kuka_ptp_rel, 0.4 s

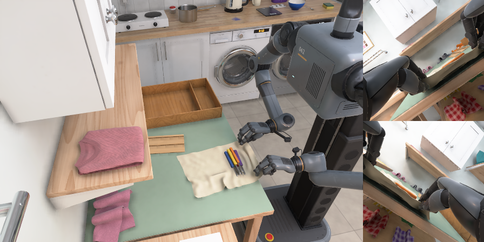R joints 10 46 -98 106 -79 -88 122, 302 -72 854, 72 6 -69, 69 4 72, 0, tips 15 41 124, 24 51 125, 6 52 125, -13 48 121. L joints -32 43 -51 108 -111 -52 131, 299 105 854, 72 -8 -69, -69 5 -72, 0, tips 16 -36 125, 24 -51 125, 6 -49 125, -14 -43 56. Torso joints 738. Base. Camera 681 720 1699, -9 -76 -64, -99 16 -5

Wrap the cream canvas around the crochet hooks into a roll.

R: PTP_REL {A1 1.14, A2 3.58, A3 2.23, A4 10.30, A5 11.57, A6 4.47, A7 -7.80}
L: PTP_REL {A1 -5.00, A2 -1.96, A3 4.68, A4 9.19, A5 16.39, A6 11.47, A7 -18.38}
